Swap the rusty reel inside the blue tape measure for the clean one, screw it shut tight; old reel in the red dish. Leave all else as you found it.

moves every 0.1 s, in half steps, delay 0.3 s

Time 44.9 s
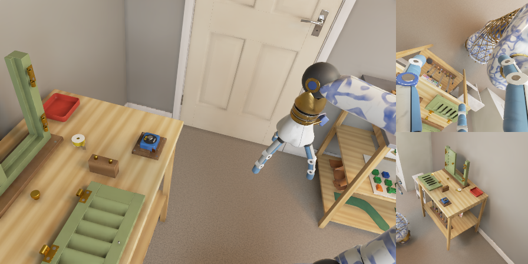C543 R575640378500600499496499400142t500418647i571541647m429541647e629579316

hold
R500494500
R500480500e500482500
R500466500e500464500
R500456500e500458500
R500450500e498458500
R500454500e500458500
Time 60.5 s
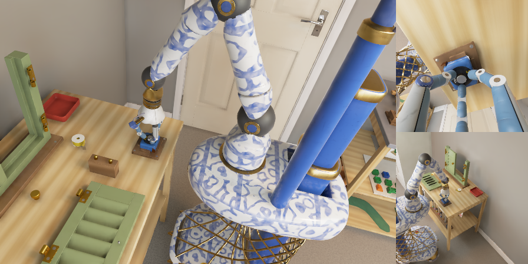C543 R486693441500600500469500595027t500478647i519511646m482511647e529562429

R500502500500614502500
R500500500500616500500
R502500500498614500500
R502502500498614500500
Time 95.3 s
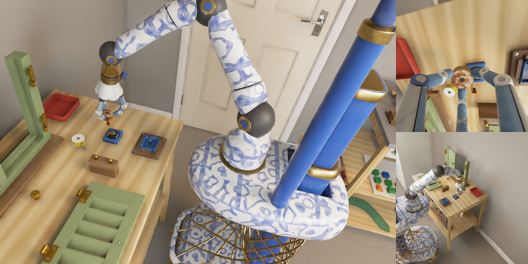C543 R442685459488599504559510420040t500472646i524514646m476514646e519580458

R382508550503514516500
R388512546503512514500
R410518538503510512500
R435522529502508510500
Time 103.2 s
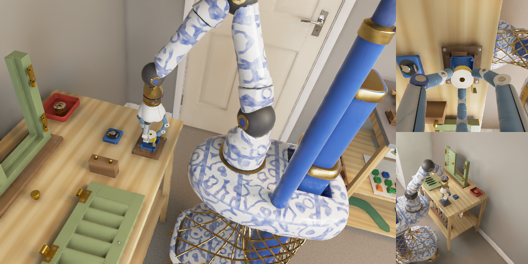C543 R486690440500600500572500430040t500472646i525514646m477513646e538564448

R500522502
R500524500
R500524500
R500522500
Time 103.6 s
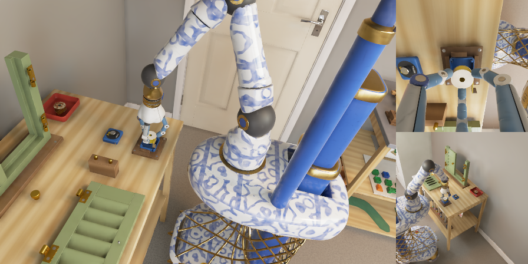C543 R486691440500600500571500429040t500472646i525514646m477513646e536565448

R500514500
hold
hold
Rt500504499i495496499m504497499
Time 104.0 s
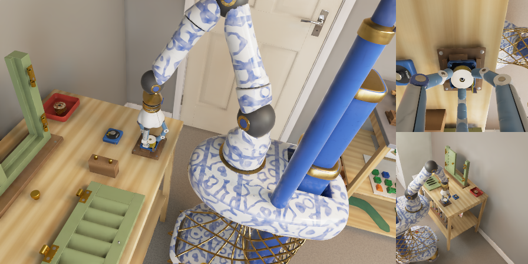C543 R486697440500600500570500429040t500472646i525514646m477513646e532567450

R500498500t500501500i498499500m501499500
Rt500499500i501500500m499500500
R500498500t500499500i501501500m499501500
Rt500498500i502501500m498501500
R498494502500502500500t500498500i502501500m498501500
R484480505500514500500t500495500i505503500m494504500
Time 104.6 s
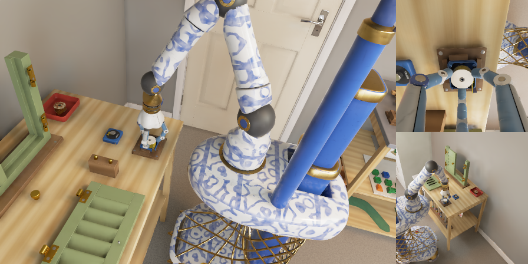C543 R486697440500600500570500429042t500470647i525514646m476514647e532567450

R464468510500530500500t500490500i510506500m489506500
R433470517500554502500t500485500i513508500m486508500
R407480527498578502500t500486500i512507500m487508500
R395490529498588502500
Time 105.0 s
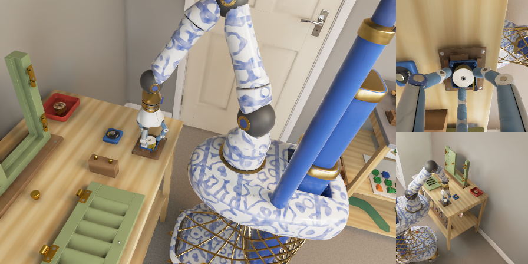C543 R484695441500600500567500426048t500467647i528516646m473515647e532567450

R397498529500586502500
R413506524500572502500
R437512517500552502500
R468508510502528502500
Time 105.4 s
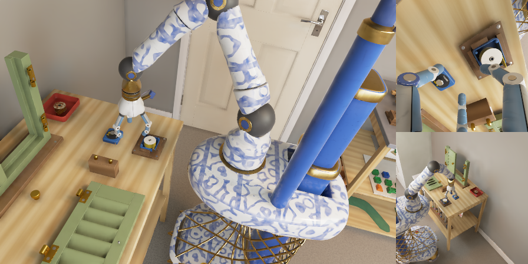C543 R466691446501600499519499402080t500451647i542524647m459524647e524571450

R490502502
hold
hold
R500520500500498502500
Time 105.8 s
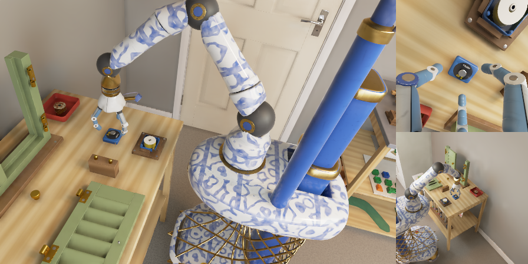C543 R451693450501600500478500402083t500450647i543525646m457525647e515578449

R500538498
R498542498500498500500
R500540500
R500530500
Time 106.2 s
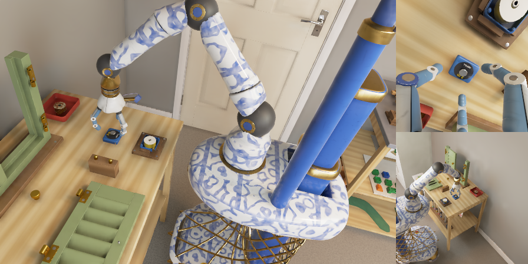C543 R451694450500600500478500402083t500450647i543525646m457525647e514578449

R500520500
R500510500
hold
hold
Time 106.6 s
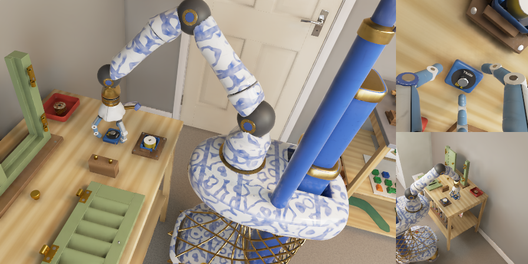C543 R451703450500600500479500402083t500450647i543525646m457525647e510583450

Rt500505500i496497500m504497500
hold
Rt500505500i496498500m504497500
Rt500505500i496498500m504497500
Rt500505500i496498500m505497500
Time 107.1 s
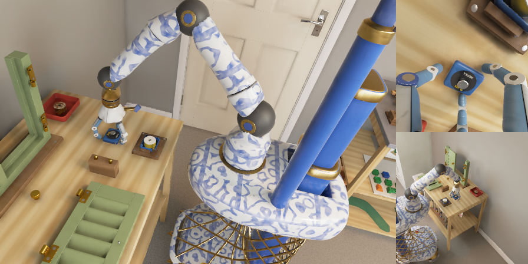C543 R451704449500600500479500402082t500451647i543525646m458525647e509583450

Rt500505500i496498500m505497500
Rt500505500i496498500m505497500
Rt500506500i496498500m502499500
Rt500506500i500501500m500500499
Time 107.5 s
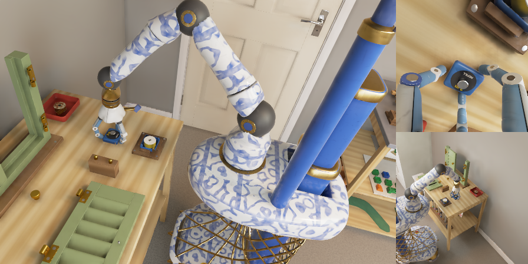C543 R451704450500600500479500402070t500458647i538522646m463521647e509583450

Rt500502499i498499500m504499499
Rt500503499i493496499m510495498
Rt500506498i488493497m514493497
R500494500t500507498i486493497
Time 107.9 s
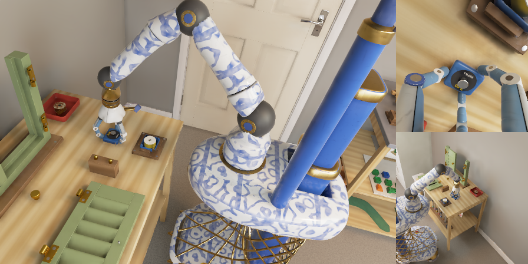C543 R451704450500600500479500402063t500464647i537521647m465520647e509583450

R500480500t500507498
R510464496i487495497
R526452491
R551450485m513495496
